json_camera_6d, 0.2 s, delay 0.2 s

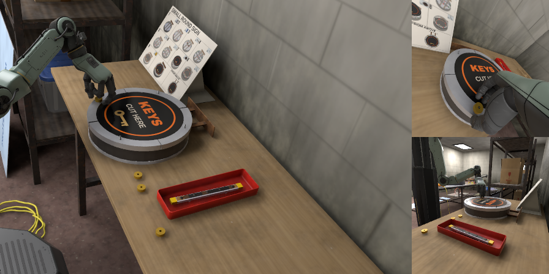R -386 -146 1467, -16 79 59, 93 32 -17, 40, tips 19 26 148, 31 86 150, 8 86 149, -13 49 79. Base. Camera 908, 16 -79 -59
{"arm": {"position": [-0.386, -0.146, 1.467], "rotation": [0.322, -0.524, 0.788, 0.933, 0.318, -0.169], "gripper": 0.040, "thumb": [0.019, 0.026, 0.148], "index": [0.031, 0.086, 0.150], "middle": [0.008, 0.086, 0.149], "ring": [-0.013, 0.049, 0.079]}, "base": [0.000, 0.000, 0.000]}

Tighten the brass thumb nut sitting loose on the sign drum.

{"arm": {"position": [-0.387, -0.145, 1.466], "rotation": [-0.127, -0.606, 0.785, 0.978, 0.055, 0.200], "gripper": 0.040, "thumb": [0.019, 0.027, 0.148], "index": [0.031, 0.086, 0.150], "middle": [0.008, 0.086, 0.149], "ring": [-0.013, 0.049, 0.080]}, "base": [0.000, 0.000, 0.000]}
